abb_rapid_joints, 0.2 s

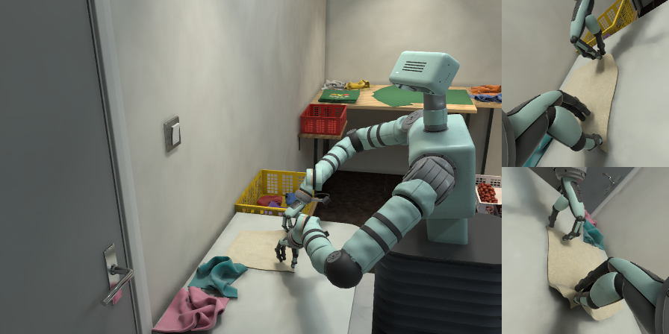R joints 60 49 -73 106 57 -49 46, 479 -69 158, 4 4 -100, 67 74 5, 1, tips 11 29 105, 19 42 106, 4 43 106. L joints 44 47 -60 111 47 -61 55, 457 93 137, 4 -4 -100, -80 59 -5, 35, tips 13 -15 105, 18 -63 105, 3 -63 105. Torso joints 243. Base. Camera 154 1423 997, 28 -89 -36, -96 -29 -3
T_ROB_R: MoveAbsJ [59.7,49.2,-72.8,105.5,56.5,-48.7,45.5], vmax, fine, tool0;
T_ROB_R: g_MoveTo 0.8;
T_ROB_R: Set_thumb [11.2,29.4,105.2];
T_ROB_R: Set_index [18.8,42.2,105.6];
T_ROB_R: Set_middle [3.6,43.3,106.3];
T_ROB_L: MoveAbsJ [44.0,47.5,-60.3,110.9,47.0,-60.9,55.5], vmax, fine, tool0;
T_ROB_L: g_MoveTo 35.3;
T_ROB_L: Set_thumb [12.5,-15.3,104.7];
T_ROB_L: Set_index [17.7,-63.4,105.3];
T_ROB_L: Set_middle [3.1,-62.9,105.3];
Set_torso [242.6];
Set_base [0.0,0.0,0.0];

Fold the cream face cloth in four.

T_ROB_R: MoveAbsJ [59.3,48.3,-72.8,105.1,55.7,-48.9,45.9], vmax, fine, tool0;
T_ROB_R: g_MoveTo 0.0;
T_ROB_R: Set_thumb [15.3,54.5,95.1];
T_ROB_R: Set_index [16.2,27.5,98.3];
T_ROB_R: Set_middle [4.1,34.2,101.7];
T_ROB_L: MoveAbsJ [43.2,46.8,-60.6,109.6,45.7,-59.7,54.8], vmax, fine, tool0;
T_ROB_L: Set_thumb [12.8,-15.5,104.8];
T_ROB_L: Set_index [17.6,-63.5,105.3];
T_ROB_L: Set_middle [3.1,-63.0,105.3];
